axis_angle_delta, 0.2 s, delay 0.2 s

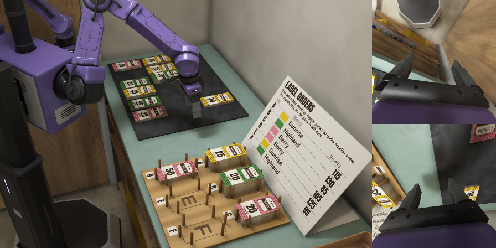R 347 -481 967, 9 -7 -99, 57 82 -1, 69. L 310 130 935, 0 0 -100, 26 97 0, 94. Base. Camera -640 -1158 1831, 64 46 -62, 58 -81 0

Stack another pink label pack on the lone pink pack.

right position: 5.5 11.4 -0.3; rotation: 0.72 0.69 -0.05 1.8
left position: 0.0 0.0 0.0; rotation: -0.99 0.02 -0.14 0.1
base: 0.0 0.0 0.0
